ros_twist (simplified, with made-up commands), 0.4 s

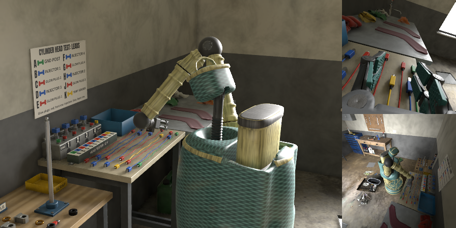R 576 -369 880, 16 -92 -35, -99 -17 -1, 64. Base. Camera -654 1433 1561, 52 -81 -27, -84 -55 2

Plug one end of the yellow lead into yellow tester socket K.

twist: {linear: {x: 0.009, y: -0.030, z: -0.059}, angular: {x: -0.01, y: 0.02, z: -0.04}}
gripper: {position: 0.027}
cmd_vel: {linear: {x: 0.000, y: 0.000}, angular: {z: 0.000}}
